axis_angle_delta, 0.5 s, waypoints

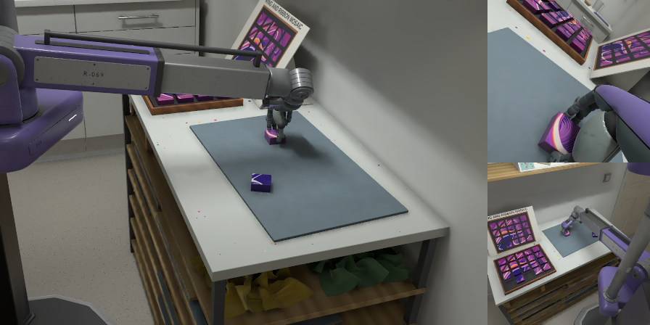R 598 464 31, 1 0 -100, -53 85 0, 46, tips 15 15 122, 24 76 123, 6 76 123, -9 32 78, -18 32 70. Base. Camera 893 -1068 827, -21 84 -50, 96 27 5

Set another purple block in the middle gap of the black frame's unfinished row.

position: 0.1 0.0 0.9; gripper: 3.0; thumb: 0.2 2.5 -0.6; index: -0.1 -1.2 -0.2; middle: 0.0 -1.4 -0.4; ring: 0.0 -0.2 -0.7; little: 0.2 -0.2 -0.8
base: 0.0 -0.1 0.0
